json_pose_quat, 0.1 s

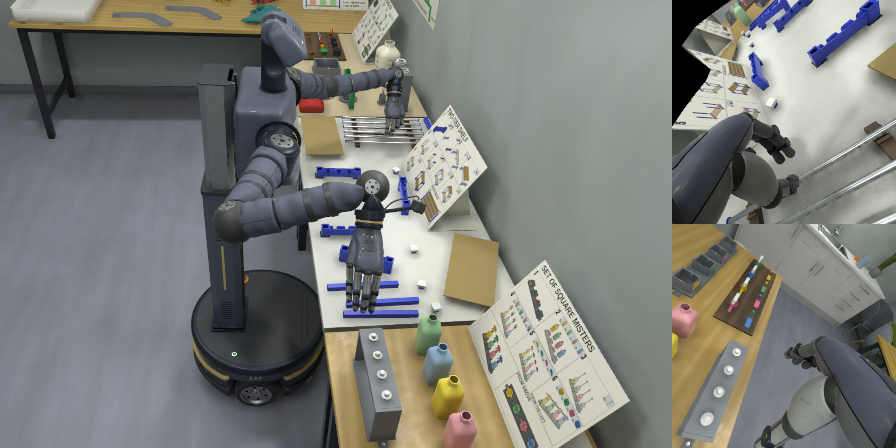R 285 -646 343, 0 0 -100, -10 -100 0, 96, tips 15 -12 123, 21 106 124, 4 106 125, -13 107 122, -28 104 102. L 500 506 77, 0 -1 -100, -1 100 -1, 20, tips 15 -30 124, 24 -64 126, 6 -64 125, -10 -40 66, -21 -39 60. Base. Camera 108 -1497 1222, 8 77 -63, 100 -5 8
{"right": {"position": [0.285, -0.646, 0.343], "rotation": [0.002, -0.999, 0.048, 0.001], "gripper": 0.096, "thumb": [0.015, -0.012, 0.123], "index": [0.021, 0.106, 0.124], "middle": [0.004, 0.106, 0.125], "ring": [-0.013, 0.107, 0.122], "little": [-0.028, 0.104, 0.102]}, "left": {"position": [0.500, 0.506, 0.077], "rotation": [0.001, 0.007, -1.000, 0.006], "gripper": 0.020, "thumb": [0.015, -0.030, 0.124], "index": [0.024, -0.064, 0.126], "middle": [0.006, -0.064, 0.125], "ring": [-0.010, -0.040, 0.066], "little": [-0.021, -0.039, 0.060]}, "base": [0.000, 0.000, 0.000]}

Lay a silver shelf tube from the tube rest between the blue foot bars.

{"right": {"position": [0.285, -0.646, 0.344]}, "left": {"position": [0.501, 0.508, 0.071], "rotation": [0.000, 0.007, -1.000, 0.000], "thumb": [0.015, -0.029, 0.124], "ring": [-0.010, -0.040, 0.065], "little": [-0.021, -0.039, 0.059]}, "base": [0.000, 0.000, -0.001]}
